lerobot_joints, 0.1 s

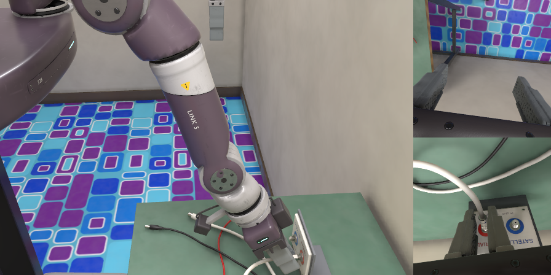R joints 9 52 47 62 -18 -12 4, 567 -252 861, 51 -1 -86, -8 99 -6, 19. L joints -3 26 3 109 0 42 3, 447 171 1119, 0 0 -100, 0 100 0, 94. Torso joints 837. Base. Camera 450 -711 1410, -3 83 -55, 100 2 -1
{"right_j1.pos": 8.7, "right_j2.pos": 51.8, "right_j3.pos": 47.2, "right_j4.pos": 62.3, "right_j5.pos": -17.6, "right_j6.pos": -12.2, "right_j7.pos": 4.0, "right_grip.pos": 20, "left_j1.pos": -2.6, "left_j2.pos": 26.5, "left_j3.pos": 3.3, "left_j4.pos": 108.7, "left_j5.pos": -0.1, "left_j6.pos": 41.6, "left_j7.pos": 2.6, "left_grip.pos": 100, "t1.pos": 836.9, "forward.pos": 0.0, "left.pos": 0.0, "turn_left.pos": 0.0}

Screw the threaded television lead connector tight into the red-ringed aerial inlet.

{"right_j1.pos": 5.3, "right_j2.pos": 49.5, "right_j3.pos": 53.4, "right_j4.pos": 57.6, "right_j5.pos": 17.0, "right_j6.pos": -12.7, "right_j7.pos": -30.4, "right_grip.pos": 20, "left_j1.pos": -2.6, "left_j2.pos": 26.5, "left_j3.pos": 3.3, "left_j4.pos": 108.6, "left_j5.pos": 0.0, "left_j6.pos": 41.6, "left_j7.pos": 2.6, "left_grip.pos": 100, "t1.pos": 836.9, "forward.pos": 0.0, "left.pos": 0.1, "turn_left.pos": 0.0}
